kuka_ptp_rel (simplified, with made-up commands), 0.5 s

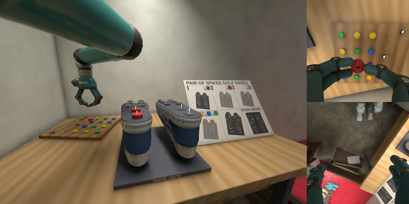R joints 106 60 -49 105 110 -114 -14, 412 -151 346, 0 0 -100, 1 100 0, 126, tips 0 -75 146, 12 74 147, -12 74 147. L joints 100 39 108 89 90 90 24, 294 657 137, 1 0 -100, -65 76 0, 18, tips 0 19 130, 12 -16 131, -12 -17 131. Torso joints 456. Base. Head 46 11. Camera 171 67 256, 68 70 -19, 72 -70 0

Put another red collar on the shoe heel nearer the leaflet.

L: PTP_REL {A1 10.99, A2 -18.45, A3 -8.21, A4 17.38, A5 -6.95, A6 5.05, A7 -3.91}
L: GRIP(3.6)
